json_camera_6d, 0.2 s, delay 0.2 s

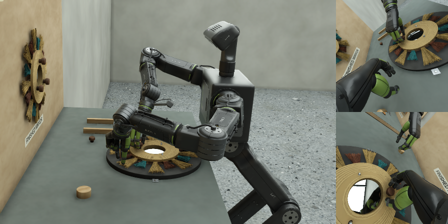R -118 132 1759, -6 95 32, -45 26 -85, 34, tips 14 22 124, 24 71 125, 6 71 125, -10 41 64, -22 40 58. L -167 165 1521, -5 95 31, 32 31 -89, 34, tips 15 -22 125, 24 -71 125, 6 -71 125, -10 -40 66, -21 -39 60. Base. Camera 1580, 6 -95 -31
{"right": {"position": [-0.118, 0.132, 1.759], "rotation": [0.889, 0.197, -0.413, -0.453, 0.256, -0.854], "gripper": 0.034, "thumb": [0.014, 0.022, 0.124], "index": [0.024, 0.071, 0.125], "middle": [0.006, 0.071, 0.125], "ring": [-0.010, 0.041, 0.064], "little": [-0.022, 0.040, 0.058]}, "left": {"position": [-0.167, 0.165, 1.521], "rotation": [0.946, -0.051, 0.320, 0.320, 0.315, -0.894], "gripper": 0.034, "thumb": [0.015, -0.022, 0.125], "index": [0.024, -0.071, 0.125], "middle": [0.006, -0.071, 0.125], "ring": [-0.010, -0.040, 0.066], "little": [-0.021, -0.039, 0.060]}, "base": [0.000, 0.000, 0.000]}

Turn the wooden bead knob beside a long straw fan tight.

{"right": {"position": [-0.119, 0.132, 1.758], "rotation": [0.998, 0.054, 0.028, 0.010, 0.311, -0.950], "gripper": 0.034, "thumb": [0.014, 0.022, 0.124], "index": [0.024, 0.071, 0.125], "middle": [0.006, 0.071, 0.125], "ring": [-0.010, 0.040, 0.066], "little": [-0.022, 0.040, 0.059]}, "left": {"position": [-0.167, 0.164, 1.521], "rotation": [0.946, -0.051, 0.320, 0.320, 0.314, -0.894], "gripper": 0.034, "thumb": [0.015, -0.022, 0.125], "index": [0.024, -0.071, 0.125], "middle": [0.006, -0.071, 0.125], "ring": [-0.010, -0.040, 0.066], "little": [-0.021, -0.039, 0.060]}, "base": [0.000, 0.000, 0.000]}
